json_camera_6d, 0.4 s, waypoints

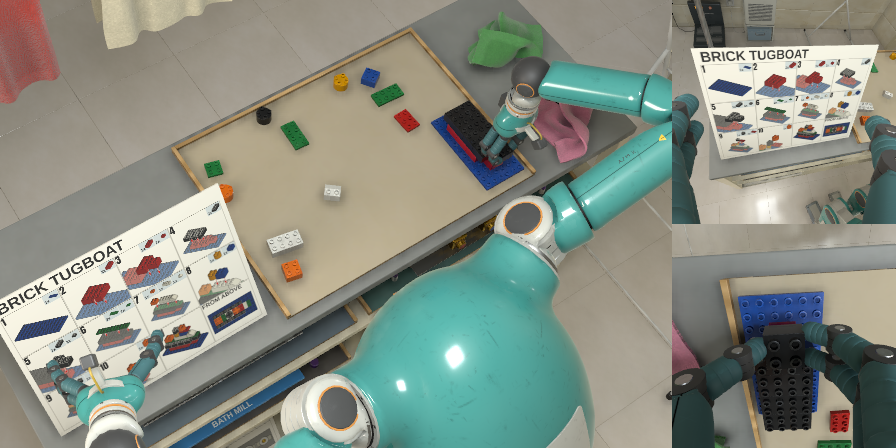R 329 -146 1966, -6 48 88, -83 46 -31, 25, tips 0 -21 144, 12 21 146, -12 21 146. L -322 186 1411, -25 -41 88, 94 -33 11, 126, tips 0 75 145, 12 -74 147, -12 -74 147. Base. Camera 1720, 5 -48 -87
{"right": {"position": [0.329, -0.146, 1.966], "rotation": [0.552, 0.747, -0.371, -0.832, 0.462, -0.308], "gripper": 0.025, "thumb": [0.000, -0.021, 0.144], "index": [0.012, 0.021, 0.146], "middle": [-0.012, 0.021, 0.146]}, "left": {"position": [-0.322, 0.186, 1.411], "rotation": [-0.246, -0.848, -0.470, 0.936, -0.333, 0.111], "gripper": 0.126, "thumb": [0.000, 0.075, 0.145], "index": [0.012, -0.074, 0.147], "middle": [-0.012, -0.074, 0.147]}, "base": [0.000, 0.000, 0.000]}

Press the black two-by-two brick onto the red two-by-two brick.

{"right": {"position": [0.331, -0.145, 1.968], "rotation": [0.552, 0.747, -0.372, -0.832, 0.463, -0.305], "gripper": 0.011, "thumb": [0.000, 0.005, 0.133], "index": [0.012, -0.001, 0.138], "middle": [-0.012, -0.001, 0.138]}, "left": {"position": [-0.322, 0.186, 1.411], "rotation": [-0.246, -0.848, -0.469, 0.936, -0.333, 0.111], "gripper": 0.126, "thumb": [0.000, 0.075, 0.145], "index": [0.012, -0.074, 0.147], "middle": [-0.012, -0.074, 0.147]}, "base": [0.000, 0.000, 0.000]}
